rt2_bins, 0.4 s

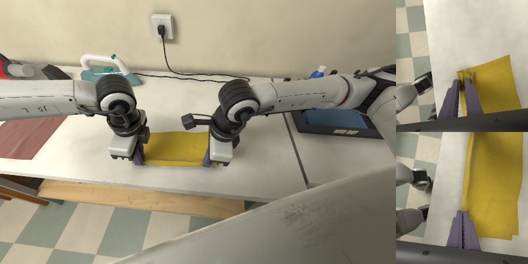R 341 -115 28, 6 16 -98, 93 -36 0, 2. L 419 89 27, 5 13 -99, 93 -36 0, 14. Base. Head -17 52. Camera 141 -22 467, 58 -18 -79, -30 -95 0

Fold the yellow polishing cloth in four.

0 124 129 131 128 128 128 206 123 130 131 128 128 128 207 128 128 128 128 128
